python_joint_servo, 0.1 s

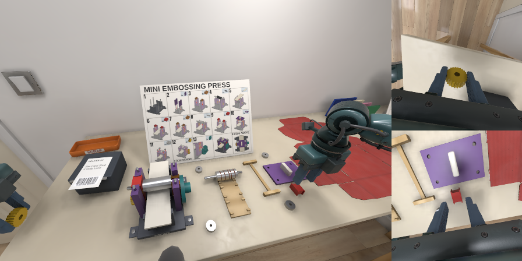R joints 94 87 -91 124 -88 92 35, 339 -370 943, 1 0 -100, 5 -100 0, 36. L joints 130 89 -125 124 93 -93 -52, 333 384 951, 1 0 -100, 100 5 1, 37. Torso joints 360. Base. Head -8 35. Camera 117 -12 1306, 81 -11 -57, -14 -99 0
right.servo_j([1.643, 1.512, -1.587, 2.168, -1.539, 1.608, 0.611])
right.gripper.move(0.036)
left.servo_j([2.266, 1.555, -2.188, 2.165, 1.619, -1.620, -0.911])
left.gripper.move(0.037)
torso.move(0.360)
base.move(0.000, 0.000, 0.000)
head.move(-0.139, 0.609)

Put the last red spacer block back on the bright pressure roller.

right.servo_j([1.597, 1.515, -1.614, 2.174, -1.582, 1.549, 0.614])
left.gripper.move(0.000)
